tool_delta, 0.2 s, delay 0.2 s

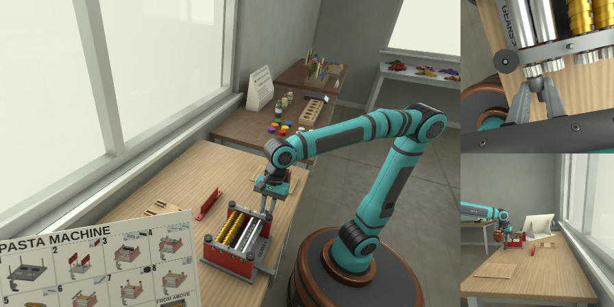R 166 656 686, -8 98 -18, -90 0 43, 20. Base. Camera 740, 3 53 85, 100 -6 0

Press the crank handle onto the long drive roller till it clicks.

R482499497500500500480 B500500500
